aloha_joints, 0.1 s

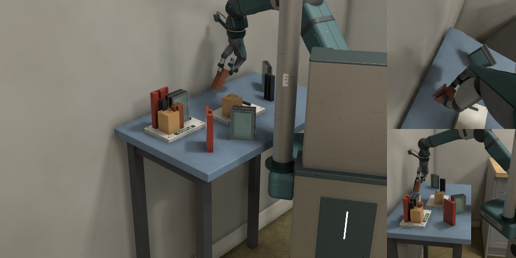R joints -44 36 73 68 93, 474 445 90, -36 48 -80, 54 -58 -60, 9, tips 15 29 124, 16 63 125, 6 43 67. Torso joints 491. Base. Camera -1336 50 781, 86 24 -44, 26 -96 -2
[-0.767, 0.634, 1.276, 1.180, 1.627, 0.10, 0.015, 0.029, 0.124, 0.016, 0.063, 0.125, 0.006, 0.043, 0.067, 0.491, 0.000, 0.000, 0.000]

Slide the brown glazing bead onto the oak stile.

[-0.767, 0.618, 1.231, 1.240, 1.626, 0.00, 0.017, 0.043, 0.120, 0.018, 0.049, 0.120, 0.006, 0.043, 0.065, 0.491, 0.000, 0.000, 0.000]
